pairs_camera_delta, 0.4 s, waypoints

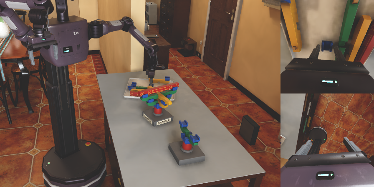R -467 -166 1336, -2 89 46, -73 30 -61, 110. L 87 -80 2176, -3 89 46, -11 46 -88, 48. Base. Camera 977, 2 -89 -46

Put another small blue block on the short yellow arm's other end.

R: position x=+1 y=+0 z=+0 rotation rx=+0.0 ry=-0.1 rz=+0.3 | L: position x=+0 y=+12 z=+6 rotation rx=+0.2 ry=+0.3 rz=+0.0 grip=-40 | base forward=+1 left=+0 turn_left=+0.0
